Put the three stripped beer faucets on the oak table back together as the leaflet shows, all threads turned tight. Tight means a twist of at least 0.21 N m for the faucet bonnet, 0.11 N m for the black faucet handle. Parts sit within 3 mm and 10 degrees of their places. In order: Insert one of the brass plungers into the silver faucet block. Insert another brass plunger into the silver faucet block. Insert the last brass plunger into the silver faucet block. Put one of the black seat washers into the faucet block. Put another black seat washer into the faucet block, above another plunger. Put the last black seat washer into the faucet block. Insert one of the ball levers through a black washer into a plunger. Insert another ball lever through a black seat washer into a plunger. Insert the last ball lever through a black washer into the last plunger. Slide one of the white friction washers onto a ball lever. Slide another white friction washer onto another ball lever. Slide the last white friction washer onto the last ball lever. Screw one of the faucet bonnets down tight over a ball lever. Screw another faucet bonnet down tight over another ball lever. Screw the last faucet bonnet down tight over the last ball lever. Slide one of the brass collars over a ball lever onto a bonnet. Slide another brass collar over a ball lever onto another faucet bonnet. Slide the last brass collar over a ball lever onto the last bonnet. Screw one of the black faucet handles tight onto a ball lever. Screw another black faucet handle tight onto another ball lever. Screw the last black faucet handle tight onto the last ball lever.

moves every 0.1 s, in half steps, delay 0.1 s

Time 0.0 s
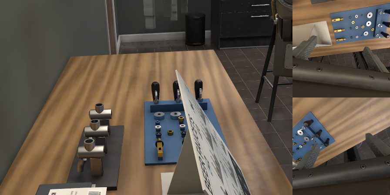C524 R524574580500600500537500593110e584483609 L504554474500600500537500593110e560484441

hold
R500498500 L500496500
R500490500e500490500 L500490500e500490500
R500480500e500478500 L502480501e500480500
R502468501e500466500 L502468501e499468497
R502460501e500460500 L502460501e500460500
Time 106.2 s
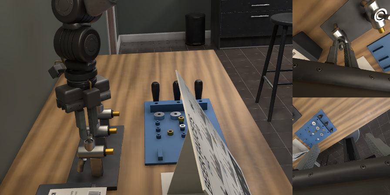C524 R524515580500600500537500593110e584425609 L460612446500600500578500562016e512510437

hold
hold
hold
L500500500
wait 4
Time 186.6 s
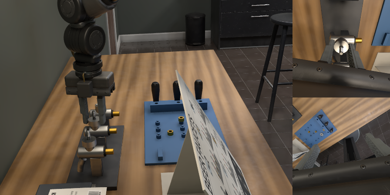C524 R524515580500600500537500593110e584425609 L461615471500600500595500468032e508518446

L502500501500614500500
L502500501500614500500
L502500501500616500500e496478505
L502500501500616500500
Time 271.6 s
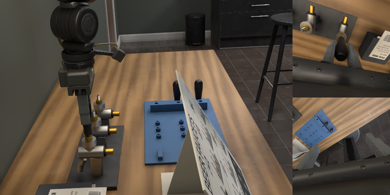C524 R524515579500600500537500593110e585425609 L460601446501600500494500400026e513503434

L499500502500614500500
L499500502500614500500e498502499
L499500502500614500500
L499500502500614500500e500502500
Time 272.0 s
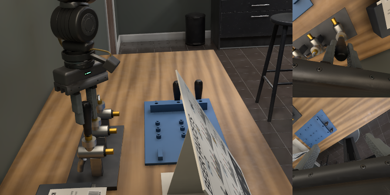C524 R524515579500600500537500593110e585425609 L460601446500600500425500434026e513503434

L499500502500614500500
L499500502502614501500
L499500502500614500500
L499500502500606500500e494480505
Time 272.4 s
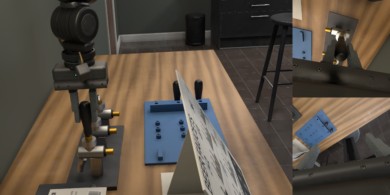C524 R524515579500600500537500593110e585425609 L460601446500600500400500509026e513502434

L499500502500570500500
hold
hold
hold
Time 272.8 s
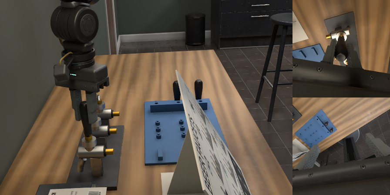C524 R524515579500600500537500593110e585425609 L460601446500600500412500548026e513499436

L502500501500500500510
L502500501500500500508
hold
L500500500
L500500500500476500500
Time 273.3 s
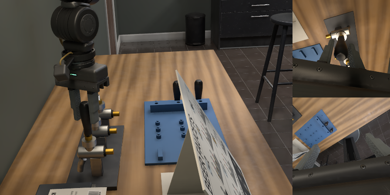C524 R524515580500600500537500593110e585425609 L460601446500600500412500548034e513499435

L500500500500432500500
L500500500500400500500
L500500500500388500500
L502500501500386500500
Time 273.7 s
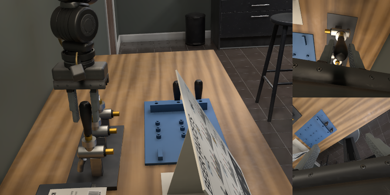C524 R524515580500600500537500593110e585425609 L460601446500600500400500490034e513502435

L502498501500386500500
L500498500500386500500
L500500500500386500500
L500500500500386500500
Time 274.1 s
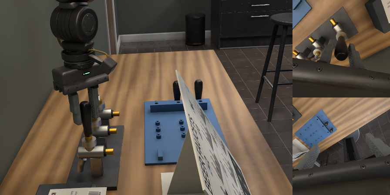C524 R524515580500600500537500593110e585425609 L460601446500600500438500422034e514506433

L500500500500386500500
L500500500500386500500
L502500501498386499500
L500498500498386499500e502506501
